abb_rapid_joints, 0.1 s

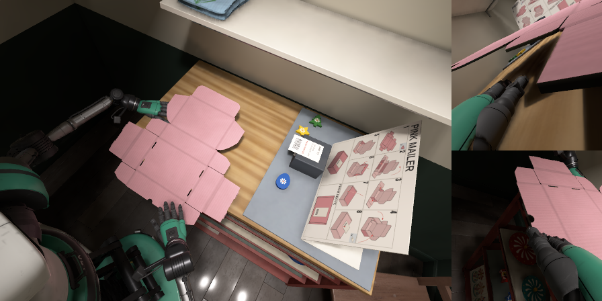R joints 45 54 -62 136 56 -56 -1, 322 -20 807, 2 7 -100, 30 95 7, 28, tips 55 104 74, 26 141 100, 4 154 101, -17 145 97, -40 123 85. L joints 21 53 -5 71 116 -58 -78, 557 408 792, 34 -33 -88, -64 61 -47, 30, tips 57 -104 74, 27 -143 97, 4 -154 102, -18 -145 97, -40 -123 85. Torso joints 206. Base. Camera 343 -215 1640, 35 36 -87, 78 -62 6
T_ROB_R: MoveAbsJ [44.5,53.7,-62.4,136.2,55.6,-56.4,-0.6], vmax, fine, tool0;
T_ROB_R: g_MoveTo 28.4;
T_ROB_R: Set_thumb [55.1,104.1,74.0];
T_ROB_R: Set_index [26.5,141.3,99.8];
T_ROB_R: Set_middle [4.4,153.8,101.5];
T_ROB_R: Set_ring [-17.5,144.9,97.3];
T_ROB_R: Set_little [-40.2,123.0,84.8];
T_ROB_L: MoveAbsJ [21.3,53.4,-5.0,70.7,116.4,-58.1,-78.1], vmax, fine, tool0;
T_ROB_L: g_MoveTo 29.9;
T_ROB_L: Set_thumb [56.8,-103.6,74.3];
T_ROB_L: Set_index [27.0,-143.3,96.6];
T_ROB_L: Set_middle [4.4,-153.7,101.7];
T_ROB_L: Set_ring [-17.7,-144.7,97.0];
T_ROB_L: Set_little [-40.3,-123.1,84.8];
Set_torso [206.0];
Set_base [0.0,0.0,0.0];

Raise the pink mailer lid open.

T_ROB_R: MoveAbsJ [45.1,53.3,-62.1,136.3,56.1,-57.3,-0.2], vmax, fine, tool0;
T_ROB_R: Set_index [26.9,144.5,96.1];
T_ROB_R: Set_middle [3.7,153.1,102.2];
T_ROB_R: Set_ring [-17.4,143.9,98.4];
T_ROB_R: Set_little [-40.5,123.4,84.5];
T_ROB_L: MoveAbsJ [21.6,52.9,-5.3,70.2,116.3,-58.2,-78.8], vmax, fine, tool0;
T_ROB_L: g_MoveTo 30.4;
T_ROB_L: Set_thumb [57.6,-102.7,75.2];
T_ROB_L: Set_index [27.0,-143.0,97.3];
T_ROB_L: Set_middle [4.4,-153.1,102.0];
T_ROB_L: Set_ring [-17.6,-144.5,97.2];
T_ROB_L: Set_little [-40.2,-122.9,84.2];
